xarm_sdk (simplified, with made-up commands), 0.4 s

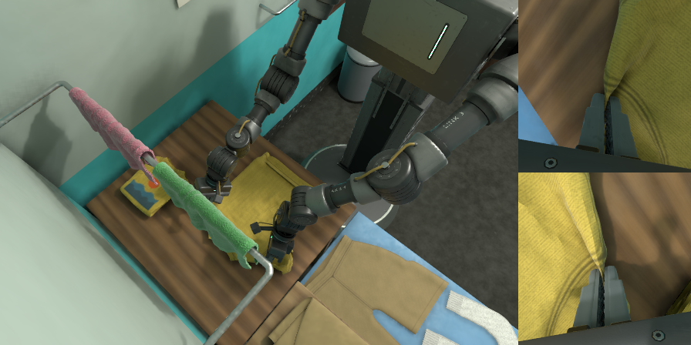R 673 -231 789, 50 -4 -87, 77 -45 46, 3. L 668 46 788, 54 3 -84, -73 -47 -49, 4. Base. Camera 854 218 1882, -32 -33 -89, -68 73 -2
right.set_servo_cartesian([673.3, -231.3, 789.0, 152.1, -11.3, 65.5])
right.set_gripper_position(23)
left.set_servo_cartesian([668.3, 46.4, 788.2, -149.6, -13.5, -65.3])
left.set_gripper_position(32)
base.move(0.0, 0.0, 0.0)

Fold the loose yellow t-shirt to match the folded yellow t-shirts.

right.set_servo_cartesian([684.1, -236.6, 790.0, 151.9, -12.0, 65.6])
right.set_gripper_position(248)
left.set_servo_cartesian([676.7, 48.0, 789.5, -149.2, -14.1, -65.4])
left.set_gripper_position(264)
